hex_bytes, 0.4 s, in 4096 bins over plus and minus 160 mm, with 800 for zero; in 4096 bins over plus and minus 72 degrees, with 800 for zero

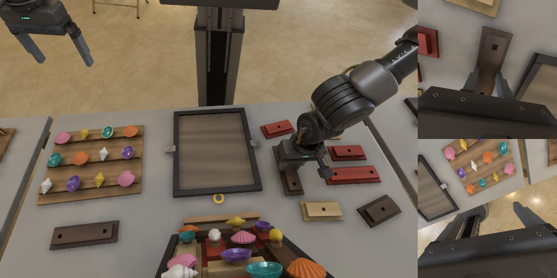R -342 321 435, 0 100 0, -100 0 9, 110. L 248 583 281, 0 100 0, -100 0 -7, 36. Camera 1393, 1 84 54, 100 -1 0

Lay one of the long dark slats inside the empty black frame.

80080080080080080000072FAEE6348037FB7F8B6E
